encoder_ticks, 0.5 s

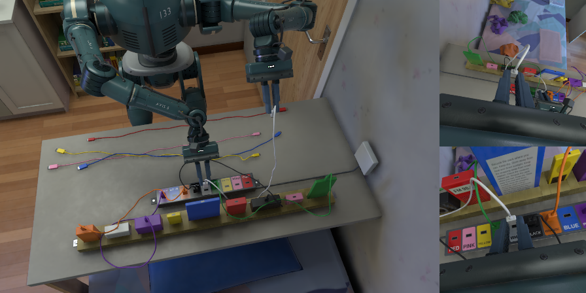R joints 97 -11 -120 70 58 -61 99, 587 106 75, 71 1 -71, 1 -100 0, 14. L joints 105 59 -74 103 74 -84 43, 555 300 365, 70 0 -71, 1 -100 0, 10. Torso joints 408. Base. Camera 1072 66 1052, -52 10 -85, 18 98 0
3151,1923,684,2844,2703,1356,3179,14,3248,2722,1206,3218,2885,1089,2537,10,408,0,0,2048

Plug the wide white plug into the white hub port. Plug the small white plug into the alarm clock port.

3138,1919,678,2835,2694,1361,3182,0,3253,2717,1201,3218,2887,1089,2541,0,409,0,0,2048
